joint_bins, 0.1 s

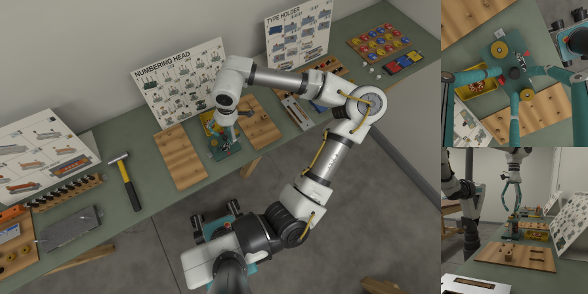R joints 139 49 -113 110 -62 90 108, 444 -160 155, 0 0 -100, -62 79 0, 47, tips 0 -30 199, 26 15 199, -26 15 199. Torso joints 251. Camera 142 -27 869, 34 -12 -93, -35 -94 0

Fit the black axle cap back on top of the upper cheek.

135 128 130 126 134 135 128 112 128 124 128 132 130 128 124 131 128 128
